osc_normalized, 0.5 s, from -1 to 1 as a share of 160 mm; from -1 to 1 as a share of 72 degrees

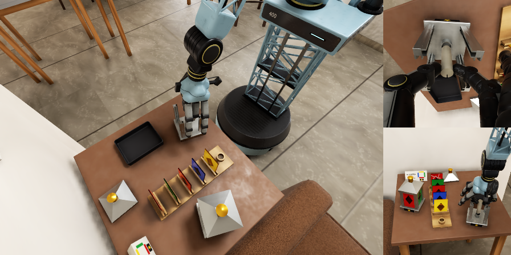R 699 0 131, 20 -4 -98, 37 93 3, 17, tips 0 -21 175, 30 97 176, 0 18 177, -30 95 176. Camera 948 326 718, -31 -39 -87, -76 65 -2

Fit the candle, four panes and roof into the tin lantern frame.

[0.004, 0.003, -0.022, 0.000, 0.000, 0.000, 0.98, 0.000, 0.000, 0.000, 0.000, 0.000, 0.000, 0.000, 0.000, 0.000, 0.000, 0.000, 0.000]
